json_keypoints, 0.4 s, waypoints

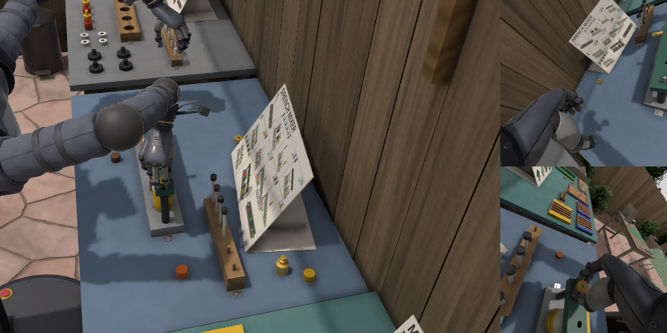R 465 -156 180, 0 0 -100, -42 -91 0, 19, tips 20 29 124, 24 61 125, 7 65 125, -10 43 56, -22 42 51. L 589 405 252, -1 0 -100, -77 64 0, 58, tips 15 -10 124, 21 -83 126, 4 -83 126, -13 -83 122, -27 -85 109. Base. Camera 315 -1221 1129, 26 72 -64, 96 -29 5
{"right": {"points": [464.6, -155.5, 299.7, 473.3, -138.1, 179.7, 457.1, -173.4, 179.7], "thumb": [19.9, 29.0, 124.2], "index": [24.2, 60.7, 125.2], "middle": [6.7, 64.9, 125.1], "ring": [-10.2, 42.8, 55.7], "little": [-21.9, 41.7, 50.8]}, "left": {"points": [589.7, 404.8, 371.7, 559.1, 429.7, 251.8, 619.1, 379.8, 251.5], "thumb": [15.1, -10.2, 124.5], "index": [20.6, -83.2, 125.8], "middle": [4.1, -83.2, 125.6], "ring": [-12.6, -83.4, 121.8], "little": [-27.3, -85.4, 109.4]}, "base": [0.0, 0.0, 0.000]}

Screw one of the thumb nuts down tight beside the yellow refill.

{"right": {"points": [462.7, -154.9, 301.1, 467.9, -146.6, 181.1, 457.9, -164.0, 181.1], "thumb": [21.0, 55.3, 114.5], "index": [20.9, 45.2, 119.0], "middle": [5.7, 47.9, 118.1], "ring": [-10.3, 43.1, 55.4], "little": [-21.3, 41.3, 50.7]}, "left": {"points": [587.9, 405.7, 372.1, 557.3, 430.6, 252.2, 617.6, 380.5, 252.0], "thumb": [15.4, -10.1, 124.5], "index": [20.6, -83.3, 125.8], "middle": [4.1, -83.8, 125.6], "ring": [-12.5, -84.1, 121.9], "little": [-27.4, -85.6, 109.3]}, "base": [0.0, 0.0, -0.001]}
